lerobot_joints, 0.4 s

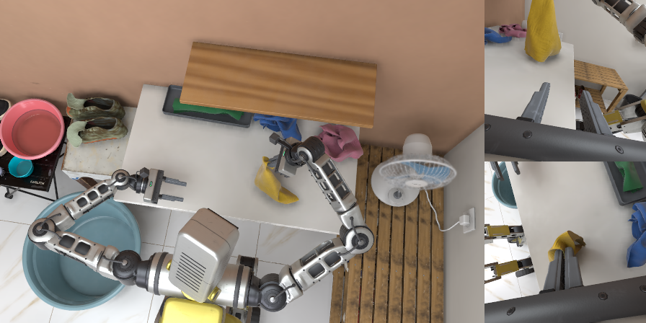R joints 114 50 -82 90 -55 91 -34, 443 -164 1008, 5 49 -87, 99 -10 -1, 3. L joints 80 82 -91 124 -16 46 -89, 336 133 876, 1 -98 -21, -100 -1 0, 45. Torso joints 222. Base. Camera -19 -168 2320, 32 7 -94, 16 -99 -2
{"right_j1.pos": 113.7, "right_j2.pos": 49.7, "right_j3.pos": -82.4, "right_j4.pos": 90.3, "right_j5.pos": -55.0, "right_j6.pos": 91.4, "right_j7.pos": -34.2, "right_grip.pos": 2, "left_j1.pos": 80.2, "left_j2.pos": 81.9, "left_j3.pos": -91.3, "left_j4.pos": 123.8, "left_j5.pos": -16.5, "left_j6.pos": 46.2, "left_j7.pos": -89.5, "left_grip.pos": 41, "t1.pos": 222.3, "forward.pos": 0.0, "left.pos": 0.0, "turn_left.pos": 0.0}

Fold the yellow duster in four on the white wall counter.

{"right_j1.pos": 111.7, "right_j2.pos": 47.2, "right_j3.pos": -79.6, "right_j4.pos": 88.5, "right_j5.pos": -51.7, "right_j6.pos": 89.4, "right_j7.pos": -38.2, "right_grip.pos": 4, "left_j1.pos": 78.3, "left_j2.pos": 82.5, "left_j3.pos": -91.5, "left_j4.pos": 123.9, "left_j5.pos": -13.5, "left_j6.pos": 46.9, "left_j7.pos": -94.0, "left_grip.pos": 41, "t1.pos": 222.2, "forward.pos": 0.0, "left.pos": 0.0, "turn_left.pos": 0.0}
